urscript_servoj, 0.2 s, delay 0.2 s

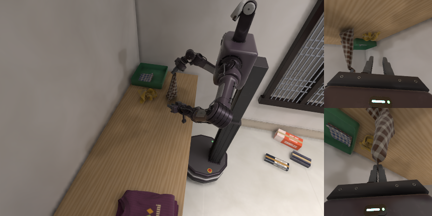R joints -14 -4 -8 133 1 -85 -40, 457 -144 351, 56 15 -82, -60 75 -28, 3. L joints 47 84 -113 126 30 -4 38, 388 192 285, 71 -55 -44, 67 71 20, 27. Torso joints 938. Base. Camera 211 1073 1145, 19 -68 -70, -96 -29 2
servoj([-0.2447, -0.0693, -0.1419, 2.3186, 0.0219, -1.4776, -0.6909]) # right
rq_move(247) # right
servoj([0.8174, 1.4599, -1.9759, 2.1999, 0.5265, -0.0692, 0.6545]) # left
rq_move(192) # left
set_torso([0.938])
set_base([0.000, 0.000, 0.0000])

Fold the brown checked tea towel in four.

servoj([-0.2405, -0.0915, -0.1245, 2.3093, 0.0169, -1.4775, -0.7121]) # right
rq_move(255) # right
servoj([0.8197, 1.4482, -1.9727, 2.1965, 0.5242, -0.0787, 0.6580]) # left
set_base([-0.045, 0.049, 0.0666])
